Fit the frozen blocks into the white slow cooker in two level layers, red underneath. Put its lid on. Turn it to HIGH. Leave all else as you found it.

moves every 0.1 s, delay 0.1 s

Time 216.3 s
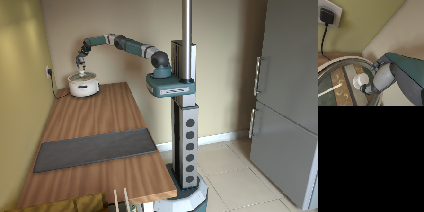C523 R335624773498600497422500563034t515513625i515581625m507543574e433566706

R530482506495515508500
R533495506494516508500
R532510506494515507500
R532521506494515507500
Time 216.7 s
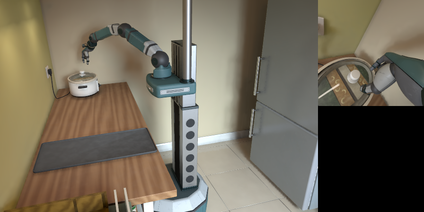C523 R346614774485599492437497578034t515513625i515581625m507543574e442546704

R532530506494515508500
R532537506494516508500
R531544506494515508500
R530548506495514508500
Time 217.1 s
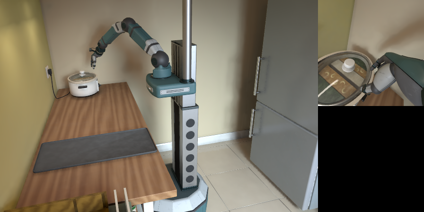C523 R358624776473596489454497589034t515513625i515581625m507543574e449539704

R528549506495513507500
R526549505495512507500
R523546505496511506500
R520541504497509505500
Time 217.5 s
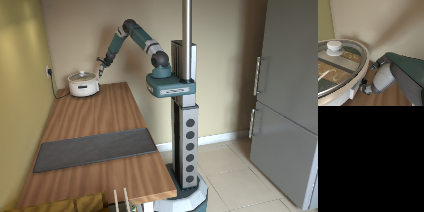C523 R371646778458590489476500597034t515513625i515581625m507543574e449542709

R514529503498506504500
R509518501499504502500
R504508501
hold
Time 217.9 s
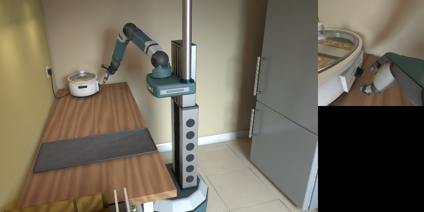C523 R377660778451587491486503599034t515513625i515581625m507543574e448548713

R500500500500500500500
hold
hold
R494500498500499500500
R489501496500498500500
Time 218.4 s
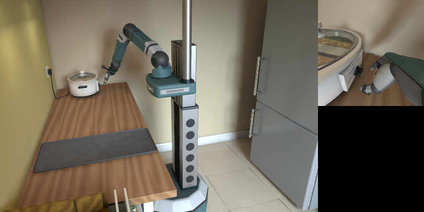C523 R377660779451587491486503599034t515513625i515581625m507543574e448549713

R486502495500498500500
R486502495500498500500
R488502496500498500500
R492504497
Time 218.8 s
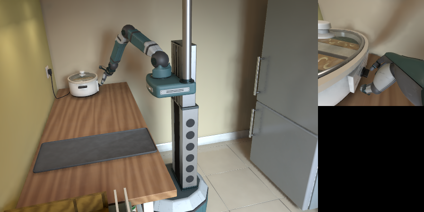C523 R371661777451587489483503598034t515513625i515581625m507543574e446551712

R496505499
R498506500
R499508500
R499510500i500501500
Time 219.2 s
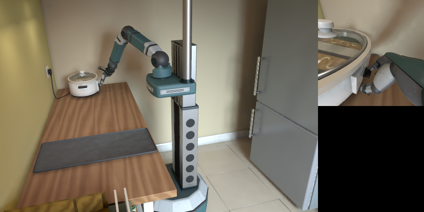C523 R369662777451586489482502598033t515513625i515579625m507543574e445553713

R499512498
R500513495
R500510494
R501507494
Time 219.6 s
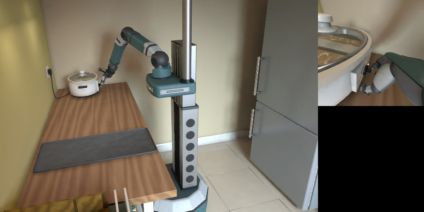C523 R370665776451586489482502598035t515513625i515582625m507543574e444554713

R502507493
R501509493499499499500
R501510493i499494501
R501510493i499492501
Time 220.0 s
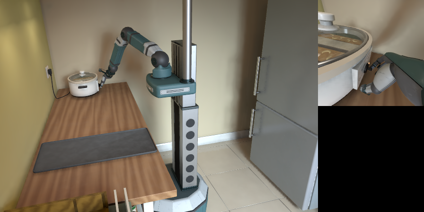C523 R370666775450586490481501598037t515513625i516587625m507543574e444554713

R501510493i499490501
Ri498488500
Ri498486500
Ri499487499
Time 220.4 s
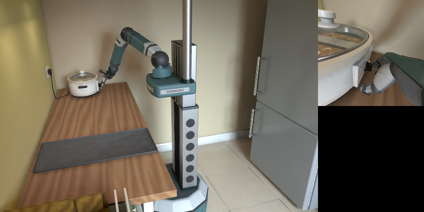C523 R370667775451586490481501598037t515513625i516586626m507543574e444555713

Ri500488499
Ri500488499
Ri500488499
Ri501488500
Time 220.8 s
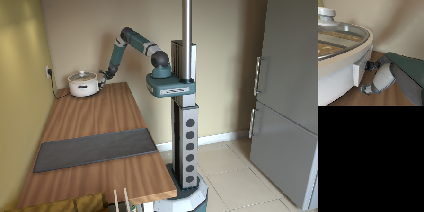C523 R370668774451587489481502598034t515513625i513581625m507543574e444555713

Ri502489500
R501500496
R501500494
Ri503488500
Ri503487499
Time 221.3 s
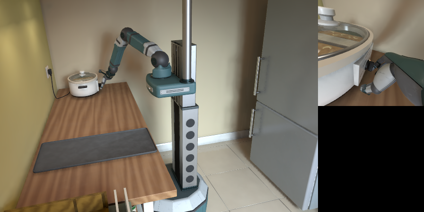C523 R370668774451586488482503598035t515513625i513582625m507543574e443555713

Ri503486499
Ri503485499
R501500496
R500501499i503485499
R501502502501500500500
R505502505501501500500i502485499
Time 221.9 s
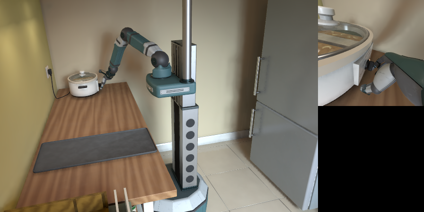C523 R370669774451586488482503598034t515513625i515581625m507543574e443555713

R511501506500502500500
R520495507500503500500i501491499
R527486508500504500500i500495500
R529477509500504500500i499507501
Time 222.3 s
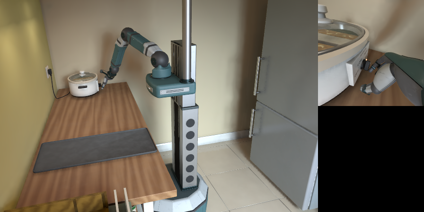C523 R374669776451586490485503599028t515513625i517569624m507543574e445554714

R527473509500504500500i498511501
R525472508500504500500i498510501
R523474507500503500500i499506500
R517482504500502499500
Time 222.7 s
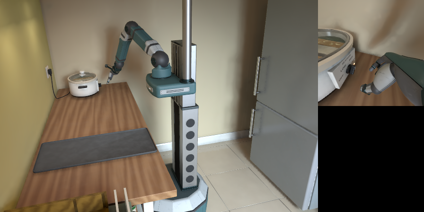C523 R385659779450586493490503599032t515513625i516576625m507543574e453544713

R510489502500501499500
R504495501500501500500
R501498501
hold
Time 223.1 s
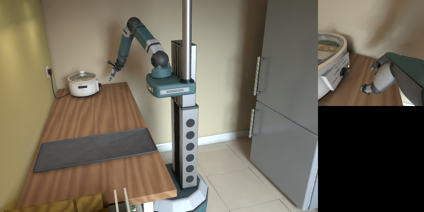C523 R391652781450587494493503600034t515513625i515580625m507543574e457539712

hold
hold
hold
hold
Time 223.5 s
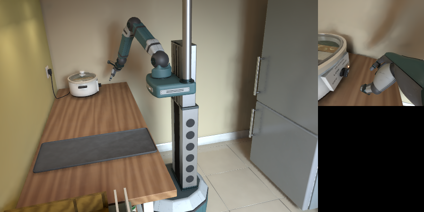C523 R391652781450586495494503600034t515513625i515580625m507543574e457539712

hold
hold
hold
hold
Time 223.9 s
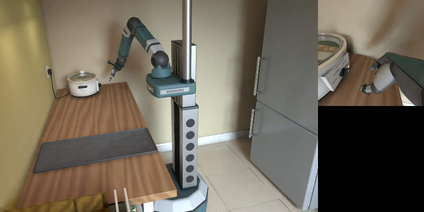C523 R391652781450586495494503600034t515513625i515580625m507543574e457539712

done
